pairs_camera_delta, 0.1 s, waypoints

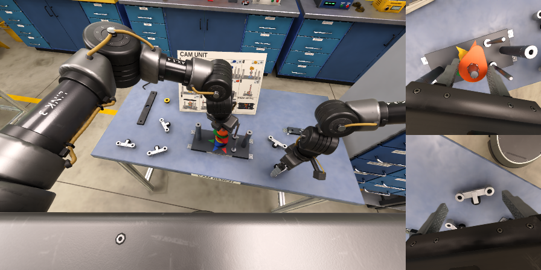R 340 128 638, 0 54 84, -89 39 -25, 109. L 87 -27 659, 18 34 92, 76 54 -35, 55. Base. Head 0 57. Camera 1521, 0 -54 -84

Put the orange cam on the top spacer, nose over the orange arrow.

R: position x=-2 y=+18 z=+27 rotation rx=-0.1 ry=-0.3 rz=-0.2 | L: position x=+0 y=+0 z=+0 rotation rx=+0.0 ry=+0.1 rz=+0.5 grip=-12 | base forward=+0 left=+0 turn_left=+0.0
